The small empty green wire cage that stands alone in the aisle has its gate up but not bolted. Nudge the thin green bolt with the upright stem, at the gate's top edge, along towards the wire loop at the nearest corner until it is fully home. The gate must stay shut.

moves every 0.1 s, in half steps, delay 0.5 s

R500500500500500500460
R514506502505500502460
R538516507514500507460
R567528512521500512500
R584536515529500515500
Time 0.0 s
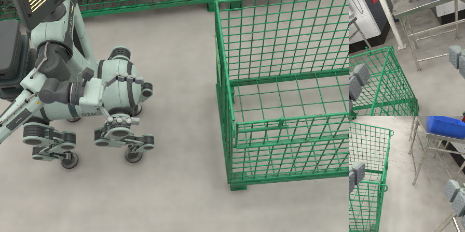C561 R456735392597524495495501400116e327764371 L467757517514520403401510487116e421819594

R593540515532502518460
R594542514532502518460
R595542516532500518460
R593542515534500517460
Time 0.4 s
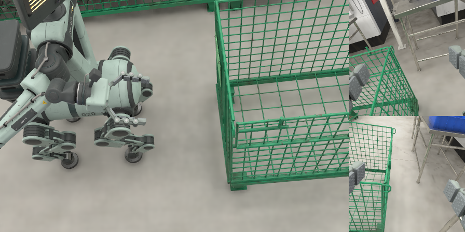C561 R464739394596529498495510401112e335759366 L467757517515520403401510487116e421819594

R593542515533502516460
R594544514532502516460
R594544513532502518471
R594544513534502517500
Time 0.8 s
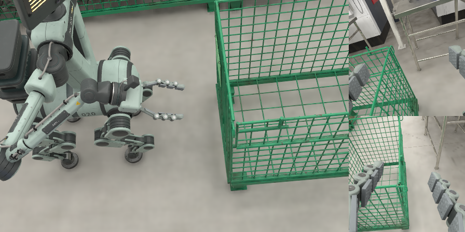C561 R485748397590542507491533406058e359756358 L467757517515520403401510487116e421819594

R592544513533502516500
R593546511532502516500e591524520
R593546511532502516500
R593544511533502516500
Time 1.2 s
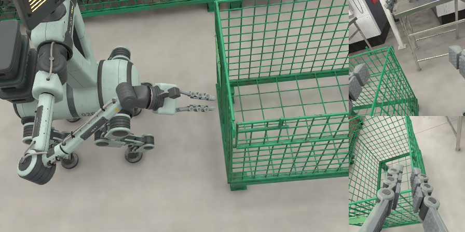C561 R505758400584551518484554417000e383762357 L467757517515520403401510487116e421819594

R592550509534502517500
R591550507532502516500
R587546507531502515500
R581542505531502515500
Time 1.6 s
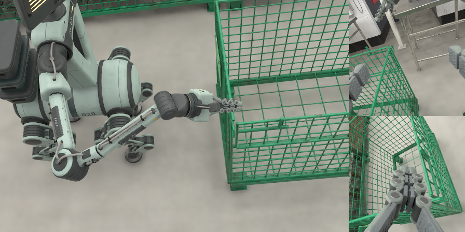C561 R523767403577556529476569431000e399767360 L467757517515520403401510487116e421819594

R568536504525502513500
R552528503518502510500
R533514500511502504500
hold
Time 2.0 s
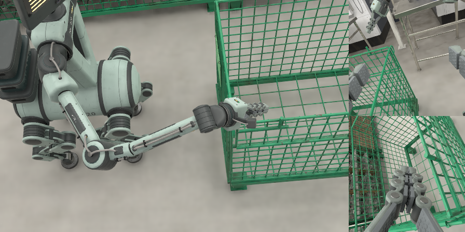C561 R545779405569557545464581453000e424774373 L467757517515520403401510487116e421819594

hold
hold
hold
hold
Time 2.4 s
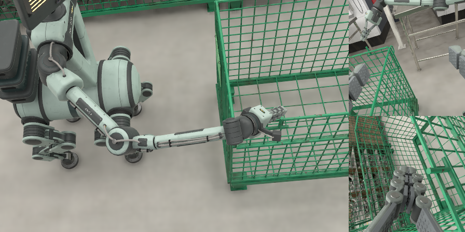C561 R557786406564555554458584465000e436775384 L467757517515520403401510487116e421819594

R513508494
R525520491
R531532490
R531542490
R521548493
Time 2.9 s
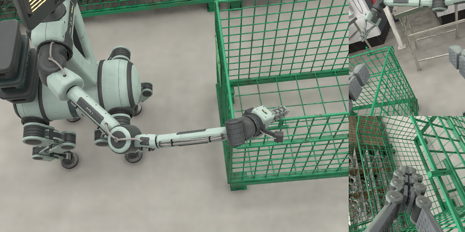C561 R557786406565554553458584465000e436775383 L467757517514520403401510487116e421819594

R509550496e501512506
R495538502
R482524508
R473510508
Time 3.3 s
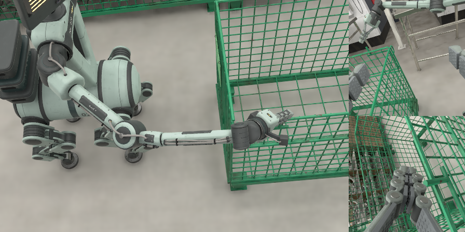C561 R562791404565554554458584466000e442775390 L467757517514520403401510487116e421819594

R469502503
R468500501
R466500502
R466500502
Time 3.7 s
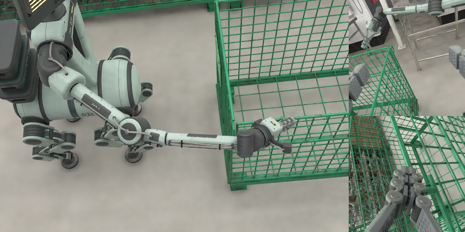C561 R564800404565554553458584465000e442777390 L467757517514520403401510487116e421819594

R467500504
R470500502
R476500504
R482500504
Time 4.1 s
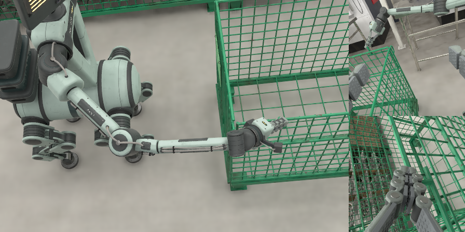C561 R558801404565554552458584465000e434781383 L467757517514520403401510487116e421819594

R486500504
hold
R494500507
hold
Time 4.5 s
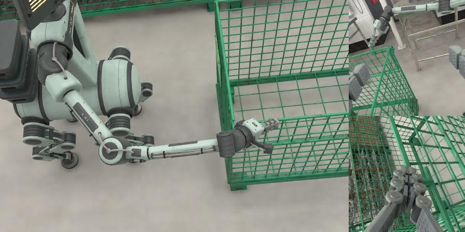C561 R550801404566554553458584466000e426783376 L467757517514520403401510487116e421819594

hold
R501488502
R505474496
R501448487
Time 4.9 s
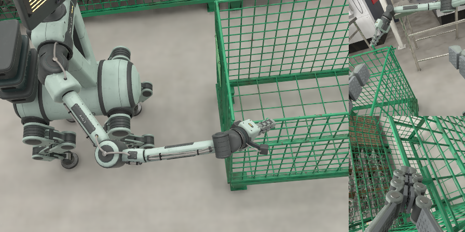C561 R549801404566554552458584466000e425783375 L467757516514520403401510487116e421819594

R491432475500500500540e501466493
R478416471500500500540
R467410471500500500540
R464414474500500500540
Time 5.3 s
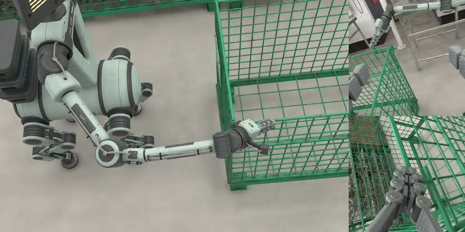C561 R549798403565554553458584466000e426782376 L467757517514520403401510487116e421819594

R466424478500500500540
R473440484500500500540
R479458488500500500540
R490480493500500500540
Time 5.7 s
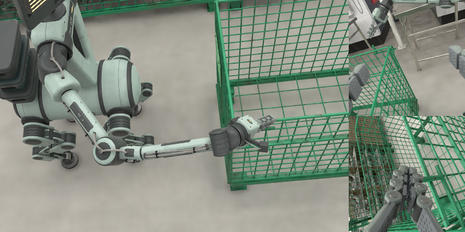C561 R544781398565554553458584466010e424775373 L467757517514520403401510487116e421819594

R497494499500500500540
R501502502500500500536
hold
hold
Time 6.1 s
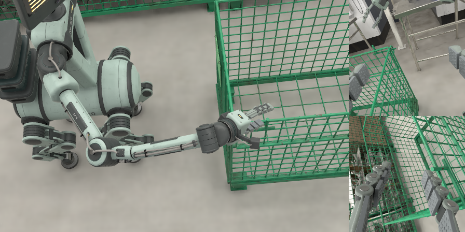C561 R538767394565554553458584466065e422770371 L467757517514520403401510487116e421819594

hold
hold
hold
hold
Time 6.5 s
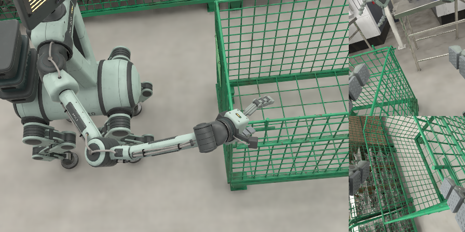C561 R538767393565554553458584466116e421770371 L467757517514520403401510487116e421819594

hold
hold
hold
hold
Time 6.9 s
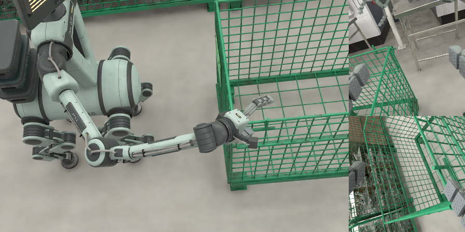C561 R538767393565554553458584466116e421770371 L467757517514520403401510487116e421819594

hold
hold
hold
hold
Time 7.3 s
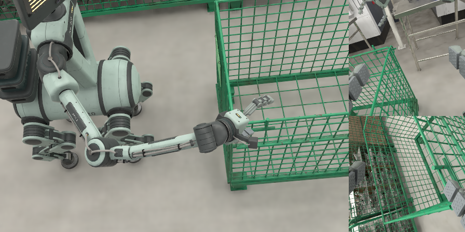C561 R538767394565554553458584466116e422770371 L467757517514520403401510487116e421819594

done
